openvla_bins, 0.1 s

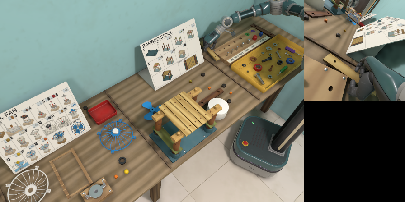R 393 -353 1732, -8 64 77, -86 35 -38, 14, tips 18 26 107, 17 67 108, 6 43 67, -9 40 59, -20 38 54. Base. Camera 1181, 0 -61 -80

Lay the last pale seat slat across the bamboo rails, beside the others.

128 118 114 128 128 128 0 128 128 128 128 128 128 128 128 128 128 128 128 128 128 128 128 128 128
